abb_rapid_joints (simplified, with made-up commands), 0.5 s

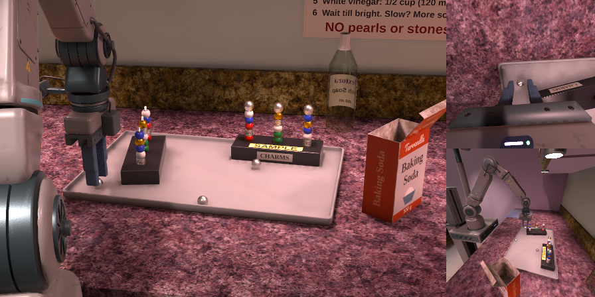R joints -15 28 -8 113 5 40 -82, 515 70 32, 0 -1 -100, 100 -6 0, 28. Torso joints 544. Base. Camera -440 -298 494, 91 14 -39, 15 -99 -1
MoveAbsJ [-15.1,28.0,-7.6,113.0,5.1,39.5,-82.4], v10, fine, tool0;
g_MoveTo 28.2;
Set_torso [543.6];
Set_base [0.0,0.0,0.0];

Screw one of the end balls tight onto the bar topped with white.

MoveAbsJ [-14.4,29.2,-7.0,113.4,5.7,37.7,-83.0], v30, fine, tool0;
g_MoveTo 16.8;
Set_base [0.1,0.0,0.0];
